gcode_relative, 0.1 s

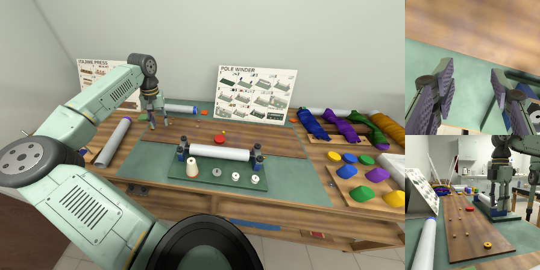R 711 215 130, -1 -1 -100, 18 -98 1, 44. Base. Head 2 45. Camera 237 2 530, 71 2 -71, 3 -100 0

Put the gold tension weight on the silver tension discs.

G91 G1 X17.0 Y16.6 Z-1.9 A0.0 B0.0 C1.8 S43.6
